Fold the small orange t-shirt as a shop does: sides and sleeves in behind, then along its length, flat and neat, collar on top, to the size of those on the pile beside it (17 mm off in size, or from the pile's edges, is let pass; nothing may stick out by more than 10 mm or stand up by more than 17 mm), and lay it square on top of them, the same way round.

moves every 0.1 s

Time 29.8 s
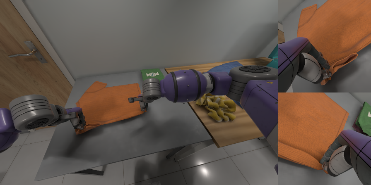C547 R506615324505596474481527595000t511547621i518554625m504556625r488550622e582546303 L433604297505596474519473406000t517459623i522445627m505450624r488453622e380548232 E489547

R498495509493500499500 L495486525493500499500
R498496509494500498500 L495488527494500499500
R499497509495500498500 L494491528495500499500
R498497509495500499500 L494494528495500499500
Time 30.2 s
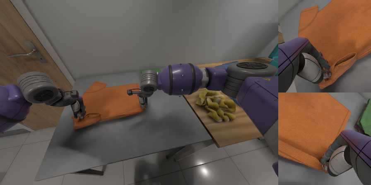C547 R505614327507594466482535592000t511547621i518554625m504556625r488550622e579544304 L431600306507594466519465408000t517459623i522445627m505450624r488453622e383548242 E489547

R498498508496500500500 L495497526496500499500
R499499507496500500500 L495498524497500500500e508497520
R499500506497500499500 L496500520498500500500e507498516
R499500505498500499500 L497500517498500500500
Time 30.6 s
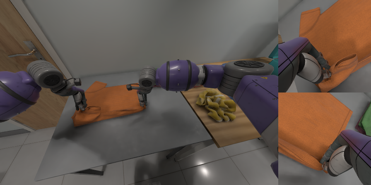C547 R504613331508591460482540590000t511547621i518554625m504556625r488550622e577543305 L429599317508591460518460410000t517459623i522445627m505450624r488453622e387548251 E489547

L498501509
hold
R500500500
hold
